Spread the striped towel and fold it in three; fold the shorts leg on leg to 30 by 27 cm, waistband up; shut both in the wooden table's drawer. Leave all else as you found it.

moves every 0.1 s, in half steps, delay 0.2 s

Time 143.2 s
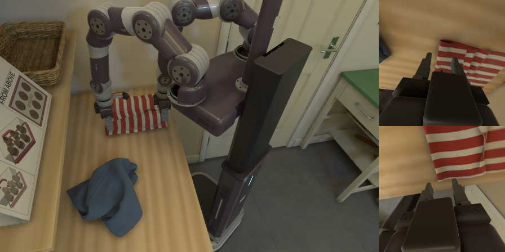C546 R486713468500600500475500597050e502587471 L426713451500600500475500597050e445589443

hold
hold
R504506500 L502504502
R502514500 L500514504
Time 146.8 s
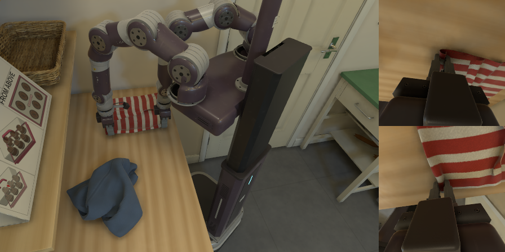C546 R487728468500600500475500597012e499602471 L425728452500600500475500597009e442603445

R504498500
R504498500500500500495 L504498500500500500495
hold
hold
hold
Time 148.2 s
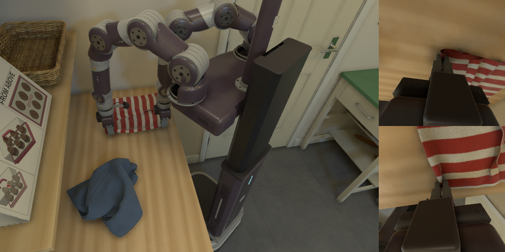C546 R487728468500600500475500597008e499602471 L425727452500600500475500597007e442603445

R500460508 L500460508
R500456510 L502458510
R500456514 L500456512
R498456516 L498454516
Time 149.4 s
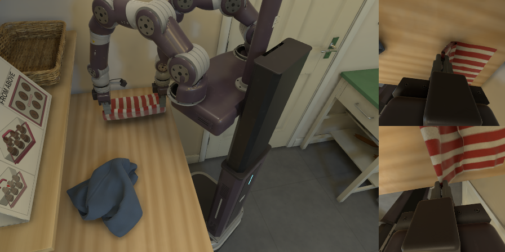C546 R484704479500600500475500597008e503580480 L422703463500600500476500597007e448583449

R494478540 L492476538504500500500
R492484542504500500500 L492484540504500500500
R490490544504500502500 L492492542504500502500
R490494546 L492494544504500502500
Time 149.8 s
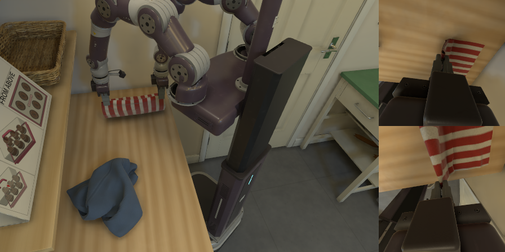C546 R482698487500600501474499597008e505575486 L420698471499600503475497597007e450579451

R492496546504502502500 L490496546506500502500
R492498546 L490498544
R490504544 L492504544504500500500
R490512542502500500500 L492510542504500502500
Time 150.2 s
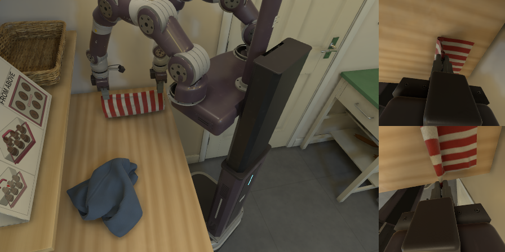C546 R480697497499600503475497597008e505574492 L418697480498600506476494597007e451581455

R492518542 L492518540504500502500
R492522542504500502500 L492522540504500502500
R494524540 L492524538504500502500
R492526536 L494526536504500502500
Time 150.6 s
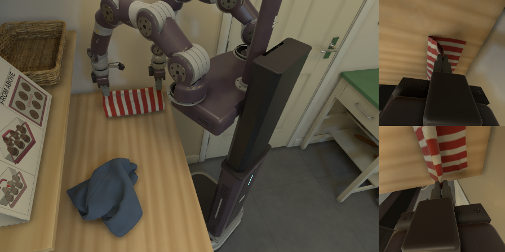C546 R477701506499600504475496597008e504577498 L416700489498600508476492597003e450586459

R492526534 L494526534504500502500
R494530532502500500500 L494530532504500502500
R496532532 L494532530504500502500
R496534530502500502500 L494534528504500502500
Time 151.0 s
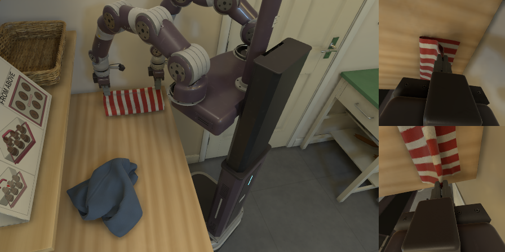C546 R475707514499600505475495597008e502583504 L414706497497599510476490596003e450594463

R494534528 L494534528504500502500
R494534528504500502500 L496534526504500502500
R496534528 L496534524
R496534524 L496534524504500500500
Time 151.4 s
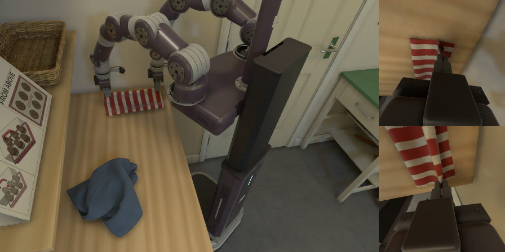C546 R474714520498600506475494597008e501591508 L412714503497599512476487596003e450604466

R496532520 L498534522
R498530518 L500530516502500502500
R500522514 L500522512502500502500
R500514508 L500514508
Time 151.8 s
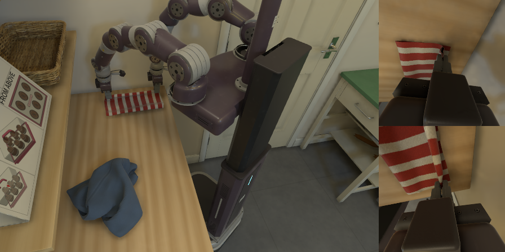C546 R473722525498600507475493597008e501599511 L411722508497599514476486596003e450614467

hold
hold
R502498500
hold
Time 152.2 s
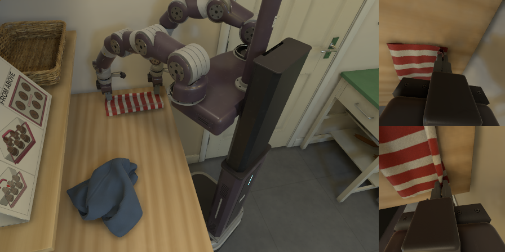C546 R472725527498600507475493597008e501603513 L411725510496599514476485596003e451620468

R502498500502500500509 L502498500500500500506
R502498500 L502498502
R502498502502500500512 L500498502502500502513
R502498504 L500496504
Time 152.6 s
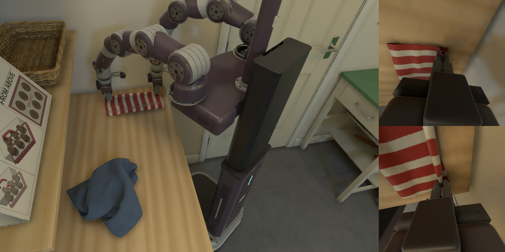C546 R472725527498600508475492596009e501604513 L411725510497599514476485596008e451620468

R500498504502500502515 L500496506504498502515
R500496504 L502496506
R502492502502500502500 L502492504
R504480500 L502480500502500500500
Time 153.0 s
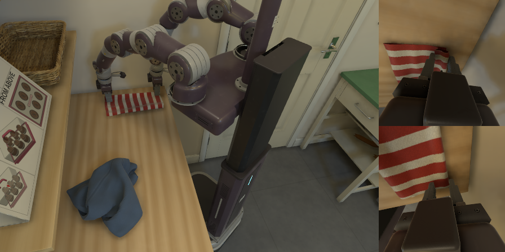C546 R472725528497600509475491596036e501604513 L410725511495599516475483595036e451620468

R504468498 L504468498
R504456498498500498500 L506456496
R504452494498500498509 L508452496498500500509
R506452490496500498500 L512452490494500498500
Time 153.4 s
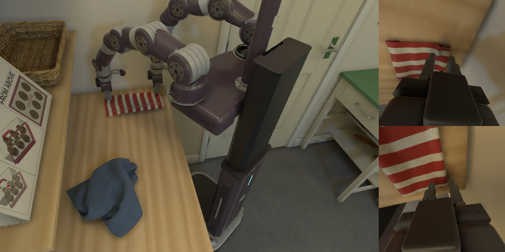C546 R472720528497599510475490596036e501600512 L411720511495598517475482595036e451616468

R508454486494500498509 L518452484490500496508
R512454480494500498500 L526452474488500496500
R516452470494500498508 L532452468488500496508
R520452462494500498500 L540450458488500496500
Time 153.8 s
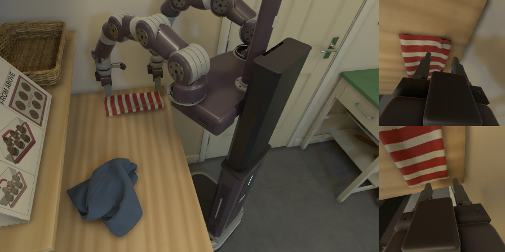C546 R473710526498600507475493597053e502591512 L413710509496599513475486596053e451605468

R522452456494500498507 L548450452488500496506
R524454456 L548454452488500498500
R522460460496500498500 L544460456490500498503
R516470470496500498500 L536468464492500496500
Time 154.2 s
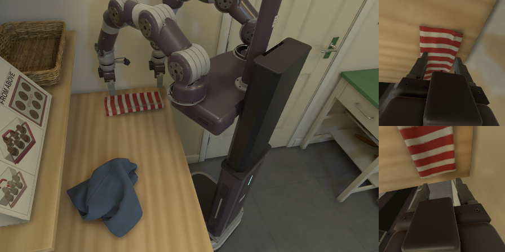C546 R476700518499600503475497597068e504580508 L421700500498600505474494596067e454591467

R512480478496500498500 L526476474
R508488488 L514488486496500498500
R504496494498500500503
L504498500
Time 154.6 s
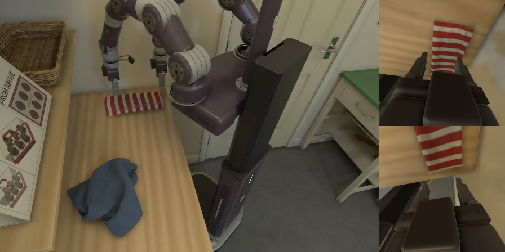C546 R479695512500600501475499597068e507573504 L427695493499600501474498597070e457581465

hold
hold
hold
R506496500500504500500 L506496498500506500500
R508494502500510500500 L508494496500512500500
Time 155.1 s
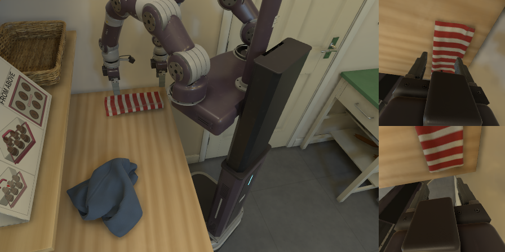C546 R479695512500600500475500597071e507573504 L427694493500600500474499597070e457580465

R512492502500518500500 L512492494500516500500
R516490502500522500503 L518490494500522500503
R520488504500528500500 L522488492500528500500
R522488504500532500500 L524488490500532500500
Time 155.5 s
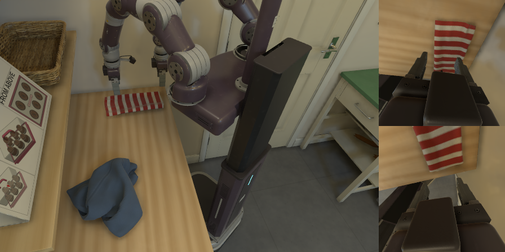C546 R480694512500600500482500598071e508572504 L429694492500600500481500598070e458579464

R522488504500532500500 L522486490500532500500
R524486504500532500500 L522486490500532500500
R524486504500532500500 L524486490498532500500
R524488504500532500503 L524488490498532500503
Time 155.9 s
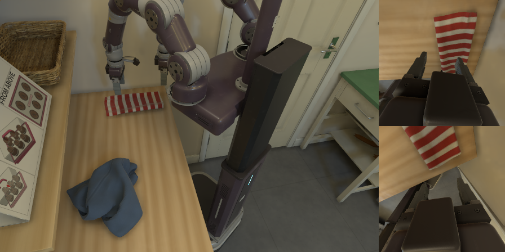C546 R485692513500600500504500600074e510569505 L433691490500600501504499600073e460575464

R522488504500532500500 L524486490500532500500
R522486504498532500500 L524486490500534500500
R522486504498532500500 L524486490500534500500
R524488504500532500500 L522488490500532498503
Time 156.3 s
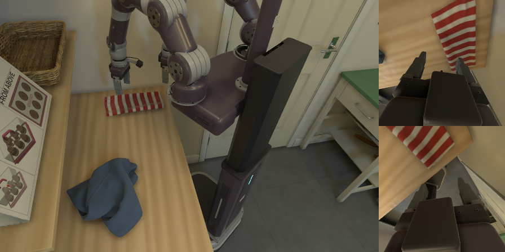C546 R489689514500600501527499596077e512566506 L437689488499600500527500596076e463572463

R524488504500534500500 L522488490500532498500
R522488504500532500503 L522486490498532500500
R520488504500530500500 L522488490498528500500
R518490502500526500500 L520490492500524500500
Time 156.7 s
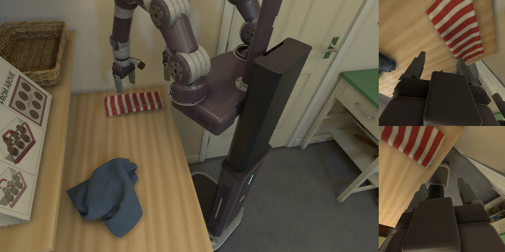C546 R494686515500600500550500587077e515563507 L442687486500600500550500587079e465568462

R514490502500520500500 L514492494500520500500
R512494500500512498500 L510494496500514500500
R506496500 L506496496
R502498500500502500500
